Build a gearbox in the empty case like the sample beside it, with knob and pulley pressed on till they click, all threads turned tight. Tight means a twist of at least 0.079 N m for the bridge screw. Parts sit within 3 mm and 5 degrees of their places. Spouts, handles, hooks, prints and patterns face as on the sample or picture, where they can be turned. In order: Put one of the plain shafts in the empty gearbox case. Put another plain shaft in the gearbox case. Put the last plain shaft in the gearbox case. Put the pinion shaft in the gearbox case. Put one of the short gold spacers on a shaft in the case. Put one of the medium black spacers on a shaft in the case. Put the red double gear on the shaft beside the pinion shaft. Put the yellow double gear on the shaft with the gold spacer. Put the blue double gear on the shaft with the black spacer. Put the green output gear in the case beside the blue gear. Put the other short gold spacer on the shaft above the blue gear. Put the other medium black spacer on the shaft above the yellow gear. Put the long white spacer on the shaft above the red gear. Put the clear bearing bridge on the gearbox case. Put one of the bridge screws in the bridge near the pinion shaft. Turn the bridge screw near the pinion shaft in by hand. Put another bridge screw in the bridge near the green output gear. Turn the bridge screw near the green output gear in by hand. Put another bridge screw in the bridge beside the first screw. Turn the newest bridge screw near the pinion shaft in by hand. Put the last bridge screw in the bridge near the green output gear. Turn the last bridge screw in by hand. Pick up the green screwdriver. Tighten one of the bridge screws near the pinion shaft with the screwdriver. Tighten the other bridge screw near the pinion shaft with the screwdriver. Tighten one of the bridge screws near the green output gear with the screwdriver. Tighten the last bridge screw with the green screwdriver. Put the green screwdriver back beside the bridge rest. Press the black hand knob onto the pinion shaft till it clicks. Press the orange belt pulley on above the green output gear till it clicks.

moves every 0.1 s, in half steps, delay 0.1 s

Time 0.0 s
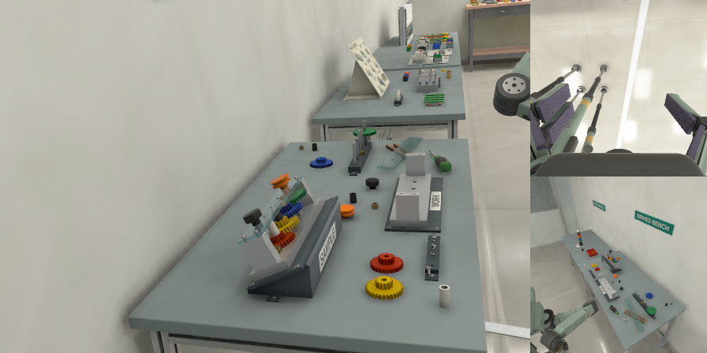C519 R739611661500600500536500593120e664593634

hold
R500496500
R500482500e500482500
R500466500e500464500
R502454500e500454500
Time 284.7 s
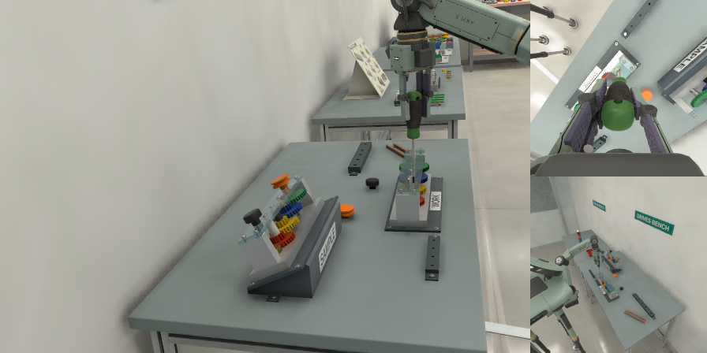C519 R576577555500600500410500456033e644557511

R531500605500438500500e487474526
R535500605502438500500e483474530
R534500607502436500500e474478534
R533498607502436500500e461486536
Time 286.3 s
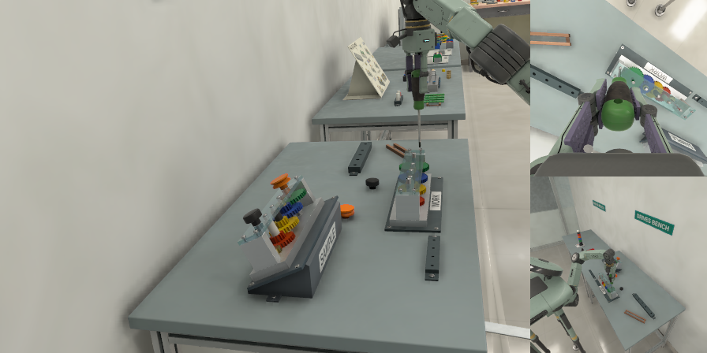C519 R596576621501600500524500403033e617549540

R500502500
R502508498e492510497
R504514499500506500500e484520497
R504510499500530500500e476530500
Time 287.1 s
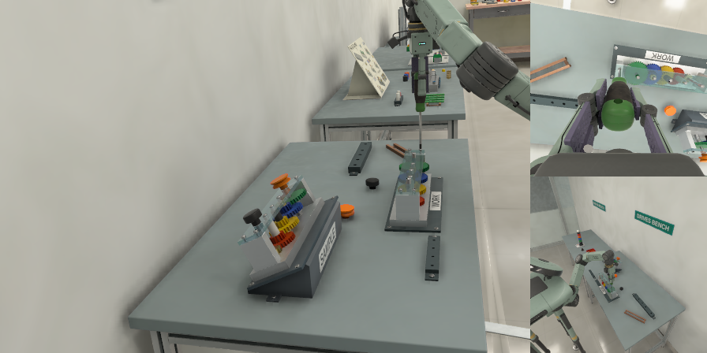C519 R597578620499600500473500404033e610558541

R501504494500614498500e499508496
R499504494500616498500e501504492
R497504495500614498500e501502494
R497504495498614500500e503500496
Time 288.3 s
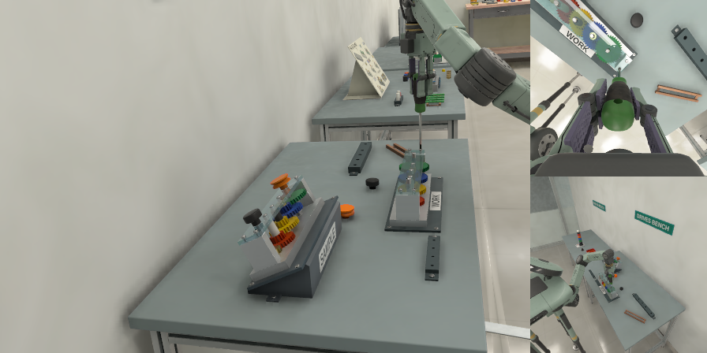C519 R595578618500600500468500595033e609560540

R495504503500616500500e498500502
R497504504500614500500e498502502
R497504506500614502500e497502504
R499504506500598502500e497500504
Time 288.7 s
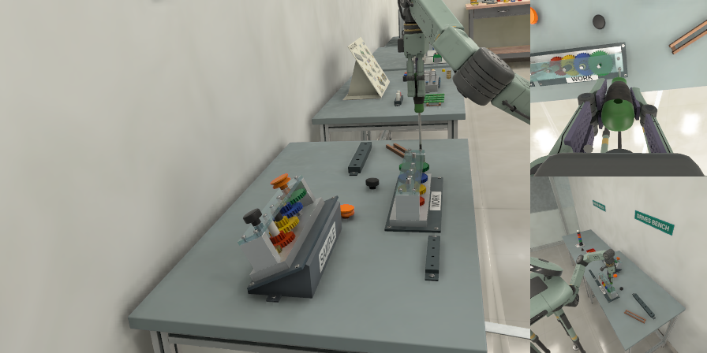C519 R594578619500600500551500586033e609560541

R499504504500574500500e498500502
R498504502500542500500
hold
hold
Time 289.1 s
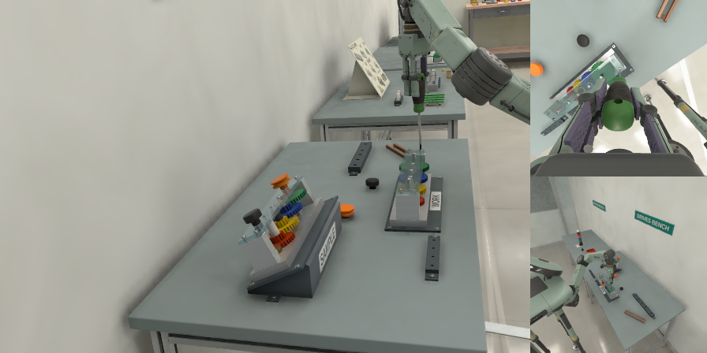C519 R594578620500600500583500555033e608560542

hold
R500498500e509492497
R500492500500496502500e513484496
R500492500500472502500e519476493
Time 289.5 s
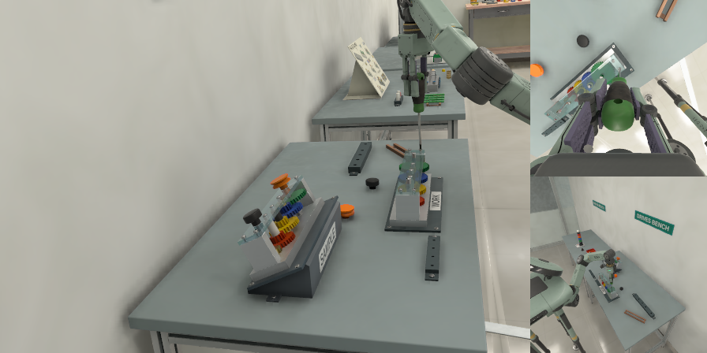C519 R594578620500600500583500555033e608560542

R500496498500442502500e529468487
R501500494502416500500
R499498494502396500500e535468486
R501498494500386500500e517486493
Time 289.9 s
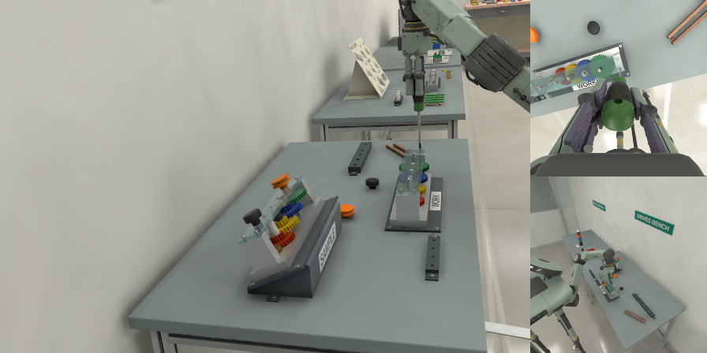C519 R594577619499600500548500588033e614554539

R503500496500384500500e505498497
R505500497500386500500e503500494
R505500497502386500500e496506497
R504500499502388500500e496506497
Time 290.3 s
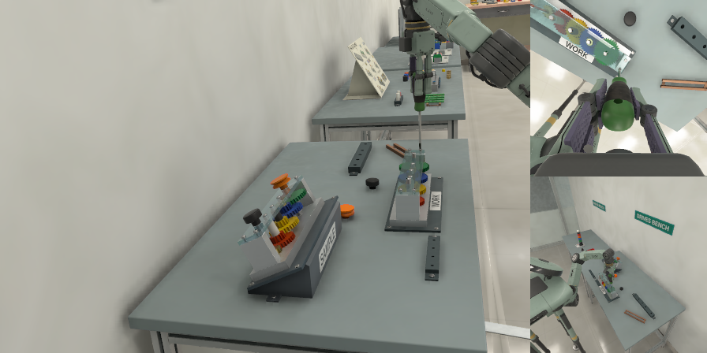C519 R595577618500600500465500594033e617552538

R504500499500386500500e500500498
R506498501500384500500e504494499
R506500501500388500500e504496499
R506500503500388500500e500502502
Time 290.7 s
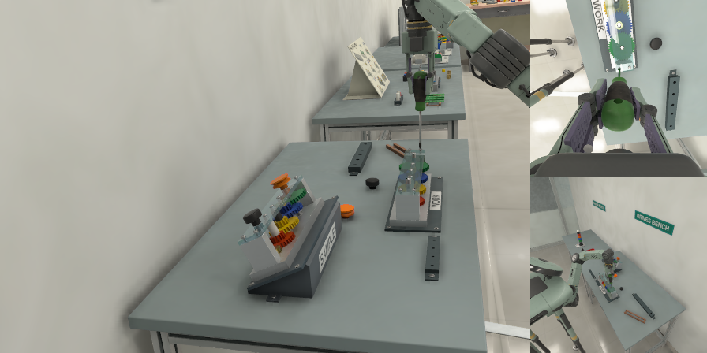C519 R596577618499600500406499535033e617552538

R504500503500384500500e495504503
R503498505502386500500e498500502
R501498504502388500500e500498502
R501500504500386500500e499498504
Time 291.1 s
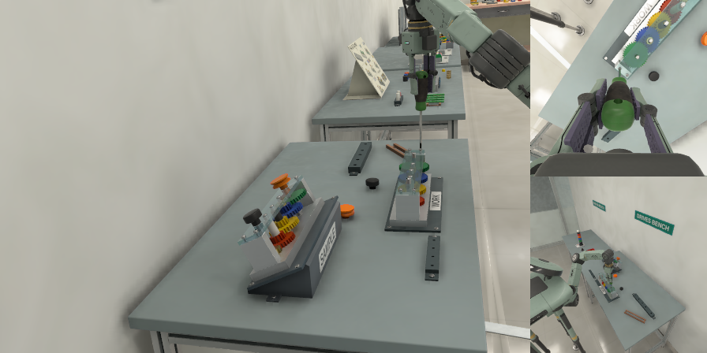C519 R597577619500600500412500453033e616552538

R499500506500384500500e493504507
R499500506500386500500e493504507
R497500506500386500500e495500505
R497500504500386500500e499496504
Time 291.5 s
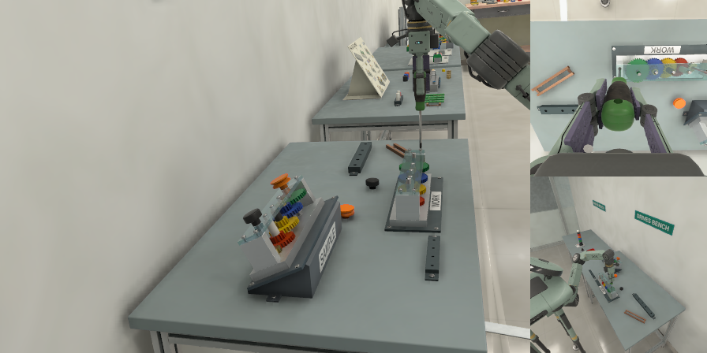C519 R597577620500600500478500402033e616552539

R497500504500388500500e504494503
R498500502500406500500e500500502
R496500501500428500500e494506501
R498506502500460500500e494508499
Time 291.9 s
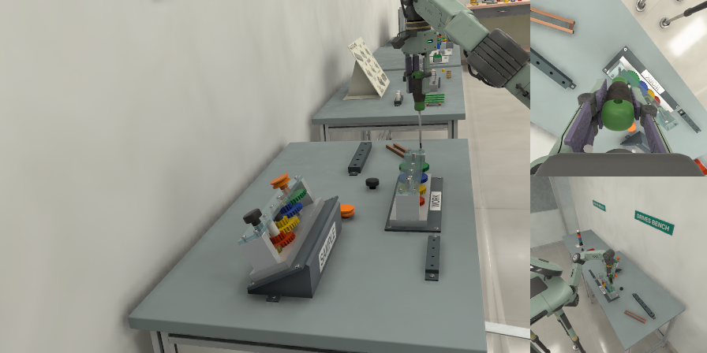C519 R596577621500600500551500414033e616551540

R500510500500490500500
R502508500500526502500
R502506500500558500500
R502506498500588500500
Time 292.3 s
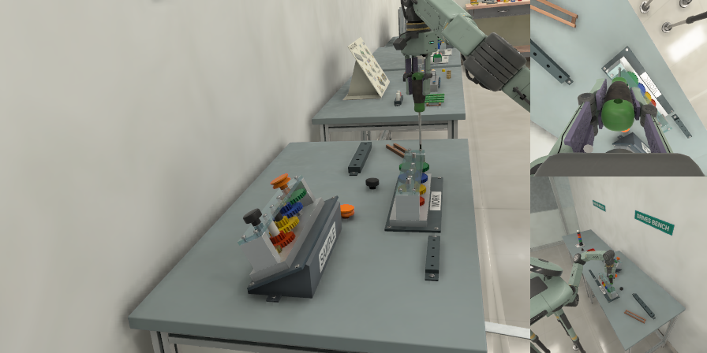C519 R596578621499600500549500413033e614553540

R503506496500608498500e466544506
R503506496500618498500e484526499
R503506494500620498500e497510493
R501506494500620498500e501504492
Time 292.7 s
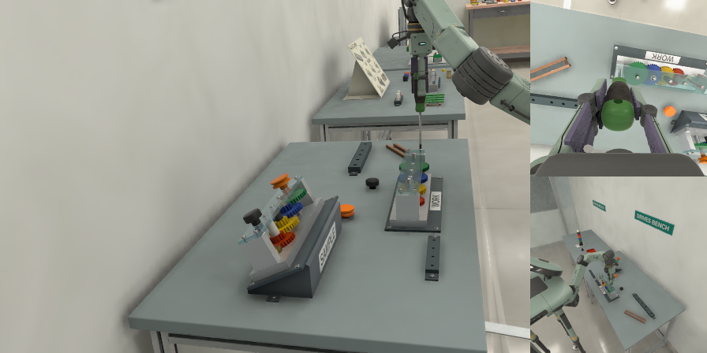C519 R597578620499600500473500404033e608560542

R499506494500618498500e501504492
R499506496500618498500e503502494
R499506496500620500500e503502494
R497506495498620500500e501502496
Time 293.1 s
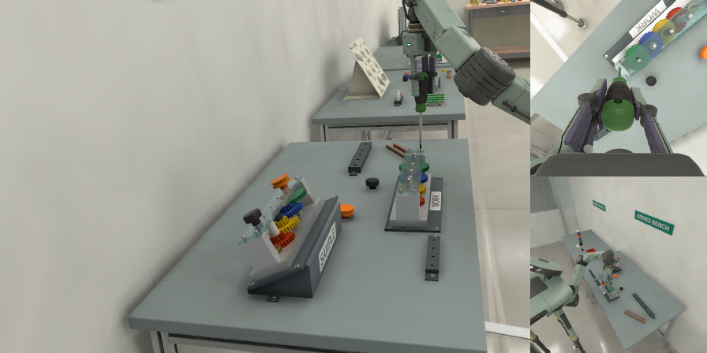C519 R597578619499600500409500458033e609560540

R495506495498620498500e501502496
R494506497498616498500e501502496
R494506497500618500500e500502498
R494506499498622500500e500502500
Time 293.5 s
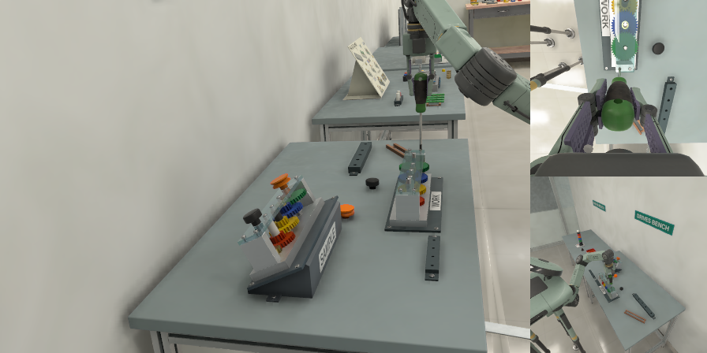C519 R596578618500600500410500544033e609560540

R494506501498618500500e498502502
R493506503498618500500e498500502
R493506503500618500500e498500502
R495506503500618500500e498502502
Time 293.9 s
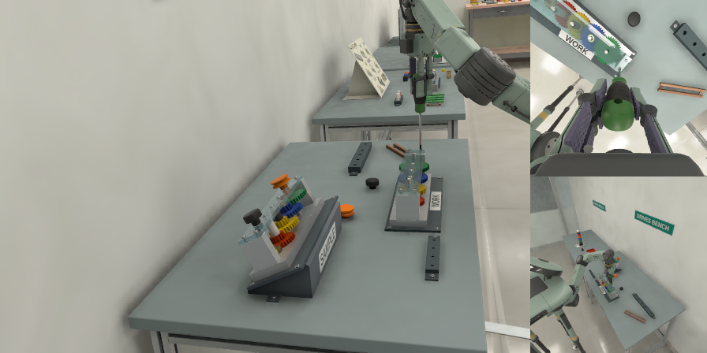C519 R595578618500600500475500597033e609560540

R495506503500620500500e497502504
R497506506500620500500e497502504
R497506506500614500500e497502504
R499506506500598500500e498502502
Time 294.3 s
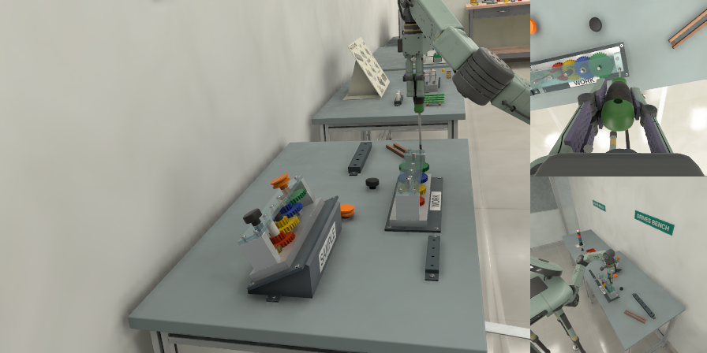C519 R594578619500600500558500581033e608560541

R499506504500578500500e498502500
R500506502500544500500
hold
R498506500500504500500
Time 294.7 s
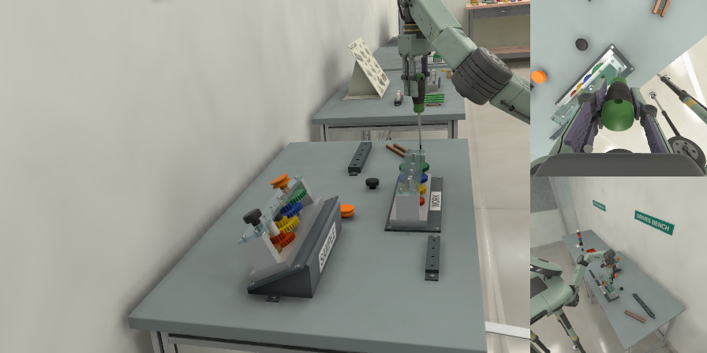C519 R594578620500600500588500547033e608560542

hold
hold
R500498500
R500492500500496502500e511486498
R500492500500472502500e524474492
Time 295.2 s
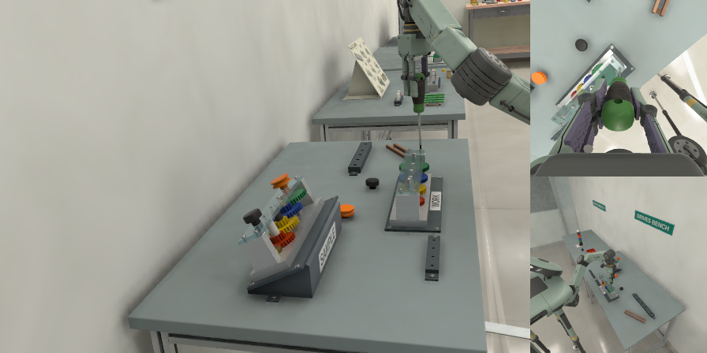C519 R594578620500600500588500547033e608560542

R500494498500444500500e533466487
R499498494502416500500
R499500494502396500500e533468485
R501500494500388500500e514488492
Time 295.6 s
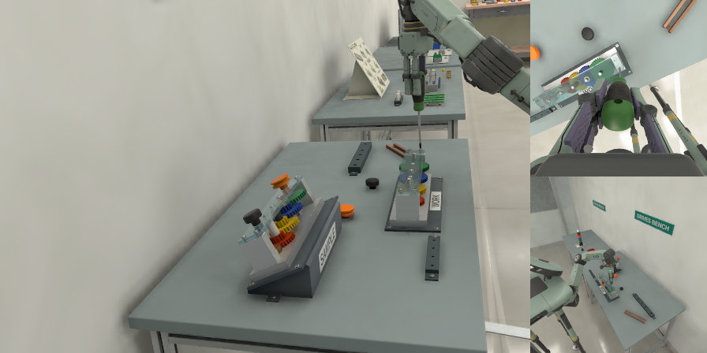C519 R594577619500600500564500577033e614553540

R503500496500386500500e503498496
R503500496500388500500e503500496
R505498497500386500500e505498495
R507498497500386500500e498504498
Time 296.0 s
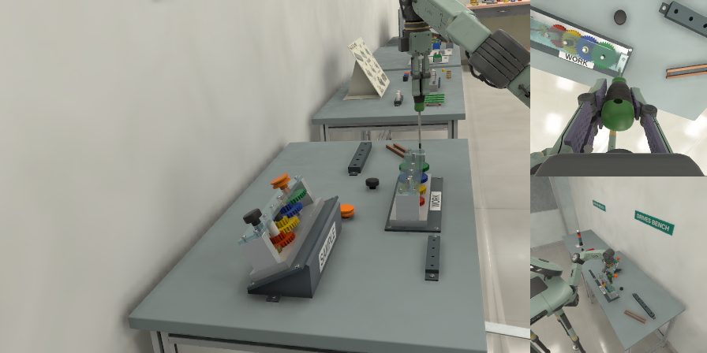C519 R594577618500600500485500599033e617552538

R506500499500386500500e496506497
R504502501500384500500e500502498
R504500501500386500500e504496499
R506498501500386500500e504496499
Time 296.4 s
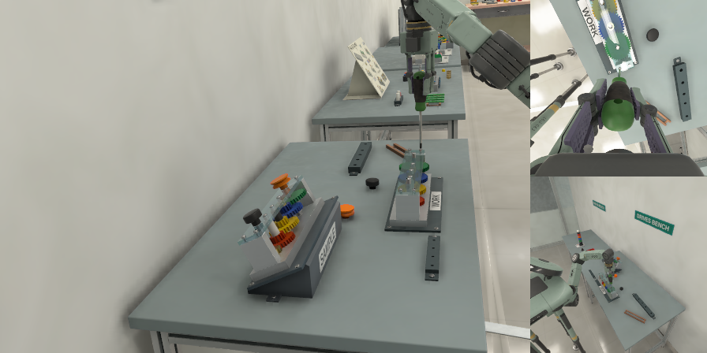C519 R596577618500600500416500554033e617552538

R506500503500384500500e500500500
R503500505500386500500e493504503
R501500504500386500500e493504503
R501500504500386502500e497500504
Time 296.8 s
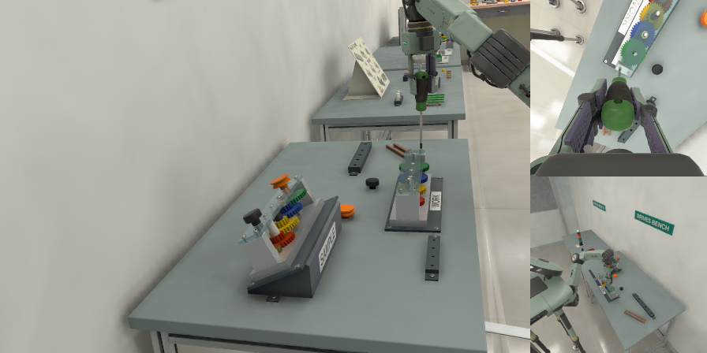C519 R597577619500600500404500471033e617552538

R501500506500386502500e499498504
R499498506500386500500e495502505
R497498506502384500500e493504505
R497500504500384500500e497502504
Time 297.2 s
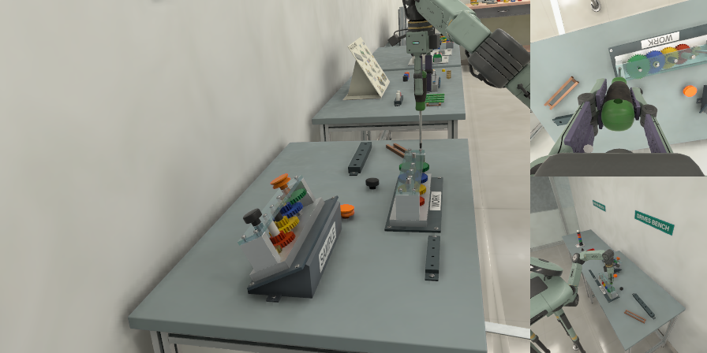C519 R597577620500600500458500409033e616552539

R497500504500388500500e504494503
R497500504500406500500e500498502
R498500502500426500500e493504503
R498506500500458500500
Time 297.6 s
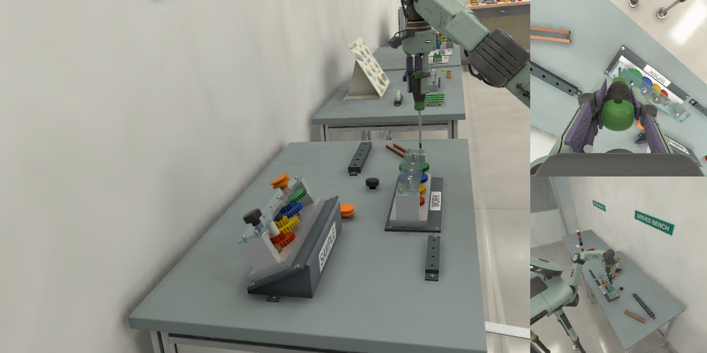C519 R596577621500600500537500407033e616551540

R500512500500490500500e494510497
R502508500500526500500e482522501
R502504500500558500500e471534505
R502504498500586500500
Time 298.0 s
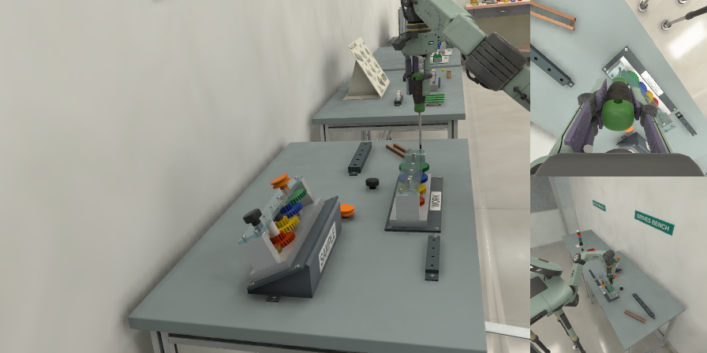C519 R596578621499600500546500411033e614554540

R503504496500608500500e470540507
R501504496500614498500e488520500
R501504494500616498500e499508494
R501504494500618500500e503502492
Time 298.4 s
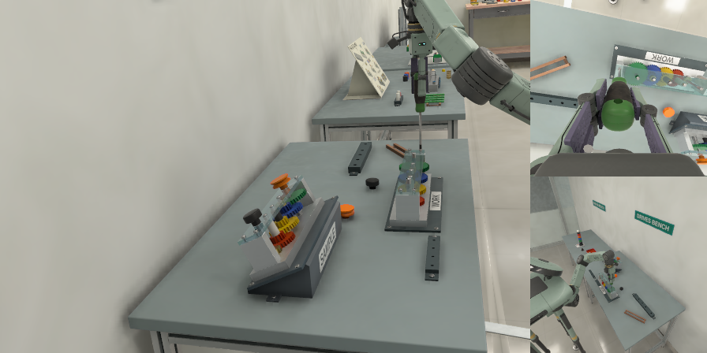C519 R597578620500600500476500403033e608560542

R501504494500616500500e503502492
R499504496500616500500e503502494
R497504495498616498500e501502496
R495504495498616498500e501500496
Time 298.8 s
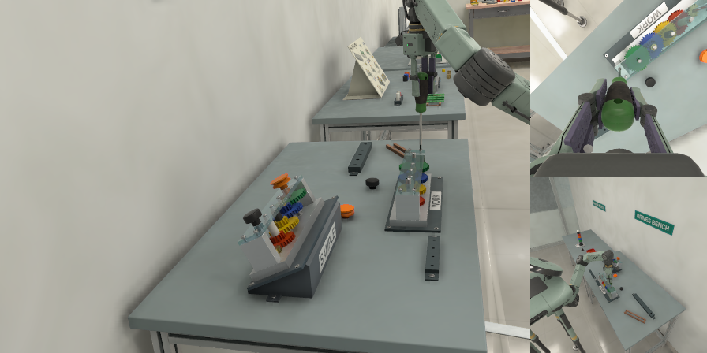C519 R597578619499600500411499455033e609561540

R495504495500616500500e503500496
R496504497500616500500e502500498
R494504499498618500500e500500500
R494504501498618500500e500498502
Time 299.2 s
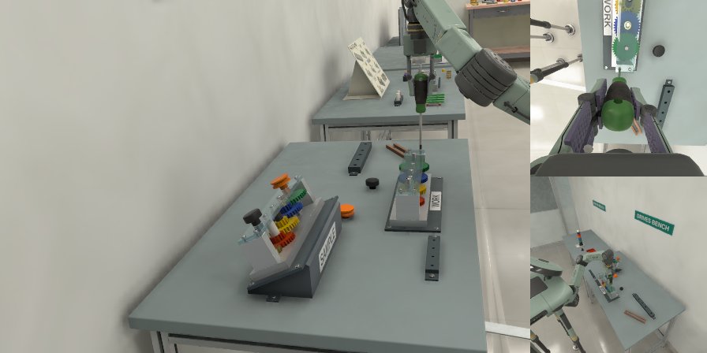C519 R596578618500600501407499537033e609561540

R494504501498616500500e500500500
R494504501500618500500e498502502
R495504503500616500500e498502502
R495504503500616500500e497500504
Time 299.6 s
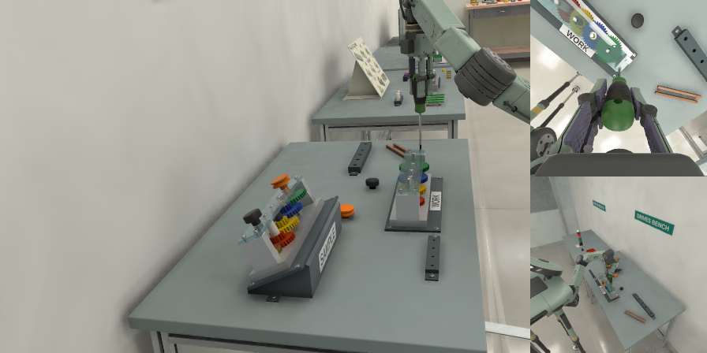C519 R595578618500600500468500595033e609561540

R497504506500618502500e497500504
R497504506500618500500e497502504
R497504506500614500500e497502504
R499504504500596500500e498502502
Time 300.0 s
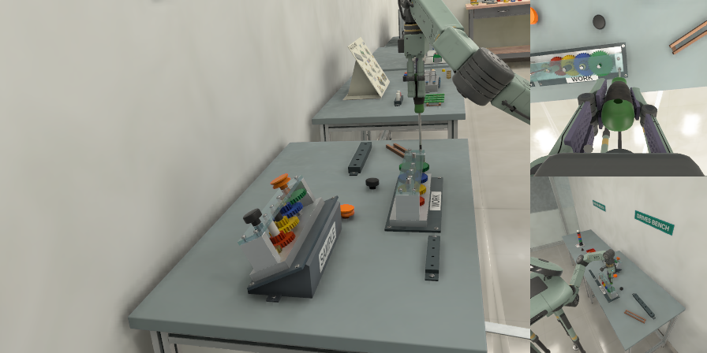C519 R594578619500600500551500586033e608560541

R499504504500576502500e498502500
R500504502500544502500
R498504502500516500500
R498504500
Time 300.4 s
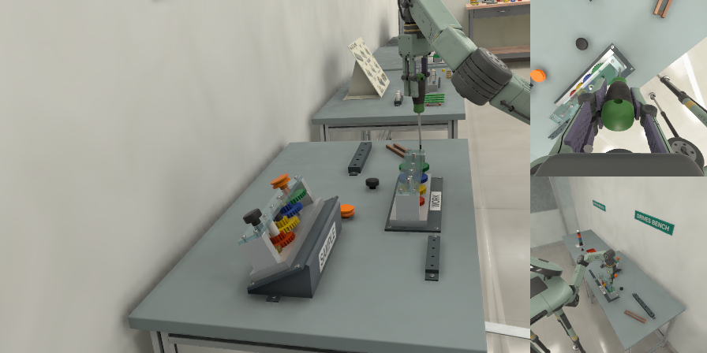C519 R594578620500600500588500548033e608561542

hold
hold
R500498500e509490497
R500492500500496502500e513482496
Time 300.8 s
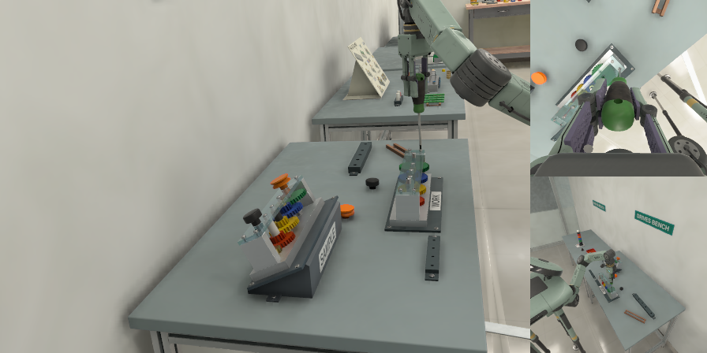C519 R594578620500600500589500547033e607561542

R500492500500472502500e519476493
R498496498500444500500e528468489
R499498496502416500500
R501498494502396500500e533470487
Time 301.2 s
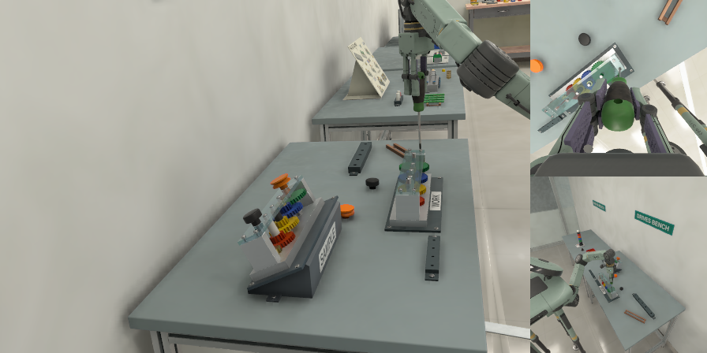C519 R594577620500600500576500564033e612556541

R503500494500388500500e515488492
R501500496500386500500e505498497
R503500496500386500500e503500496
R505498495500386500500e505498495
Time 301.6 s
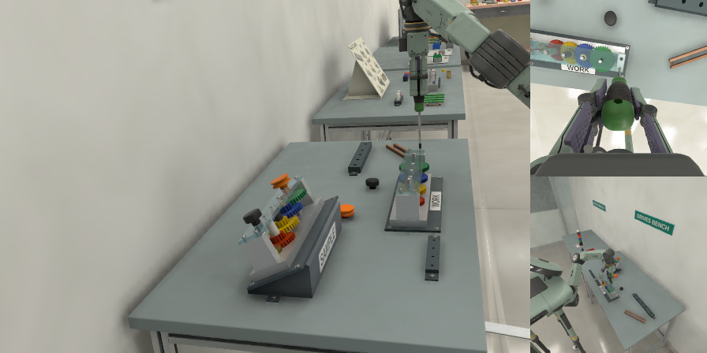C519 R594577619500600500506500600033e616552539

R505498497500388500500e505496495
R506500499500386500500e498504498
R506500501500388500500e496506499
R504500501500386500500e500502500
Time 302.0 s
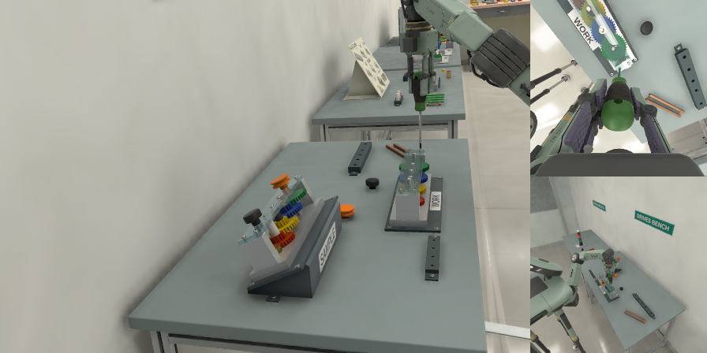C519 R595577618500600500429500570033e617552538

R504500503500384500500e502498500
R506500503500386500500e500498500
R503500505500386500500e500498500
R503500505500386500500e495504503
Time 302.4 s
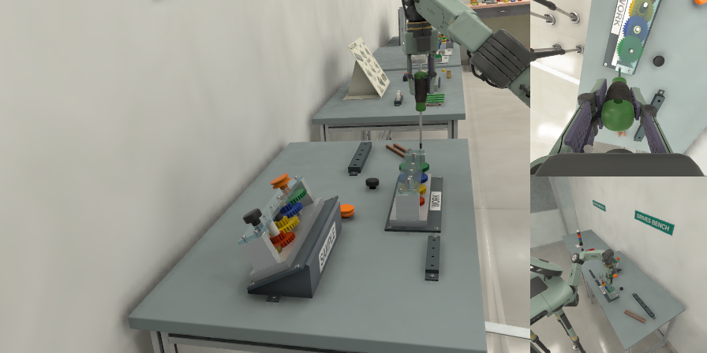C519 R596577618500600500400500492033e617551538

R501500504500384502500e493506503
R499498504500386502500e497500504
R499498506502386500500e493502505
R499500506502384500500e493504505
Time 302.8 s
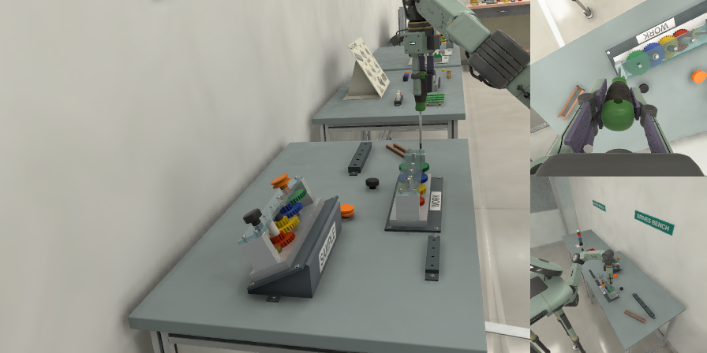C519 R597577619500600500440500420033e616552539

R497500506500386500500e497500506
R497500504500388500500e503494505
R498500502500406500500e500498502
R498500502500426500500e504494501
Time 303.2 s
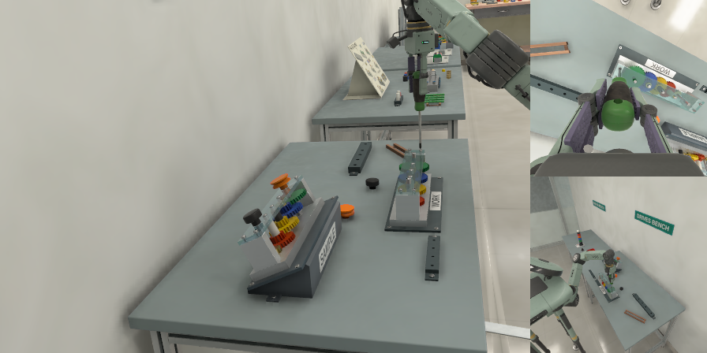C519 R596577621500600500521500402033e616552540

R498506502500458500500
R500510500500490500500
R502508498500526500500
R502504498500558500500
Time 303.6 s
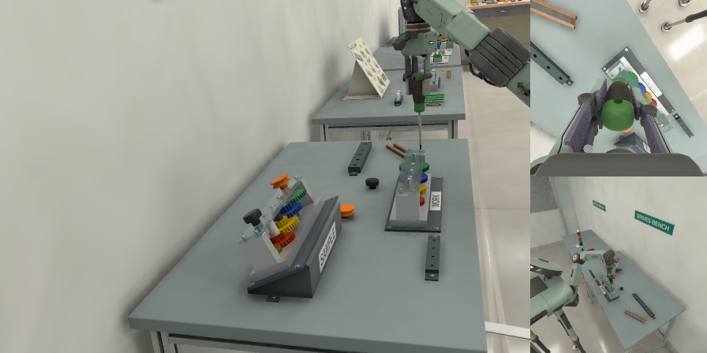C519 R596578621500600500552500415033e616551540

R502504498500586500500e466540506
R502504498500606498500
R501504496500614498500e471538505
R501504494500614498500e490516496
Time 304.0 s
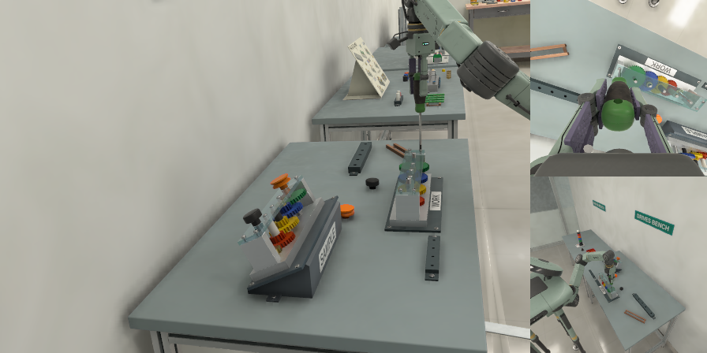C519 R597578620499600500496500400033e610559541

R501504494500616500500e499508492
R501504494500618500500e501504494
R497504495500618498500e503502494
R497504495500618498500e503502494
